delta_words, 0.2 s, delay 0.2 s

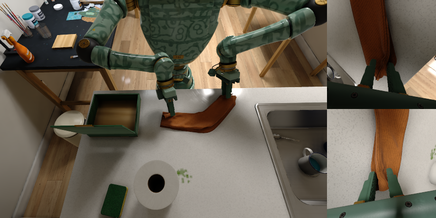R 14 631 348, 17 84 -51, 25 -54 -80, 23. L 271 631 437, 14 88 -45, -26 47 84, 23. Base. Camera 662, -3 87 50, 100 3 0

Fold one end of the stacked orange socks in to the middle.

R left 15 up 25 away 38 tipaway 12 cw 1 tipleft 4 open 3 L left 10 up 19 away 38 tipaway 8 ccw 5 tipleft 4 open 14 B500500500
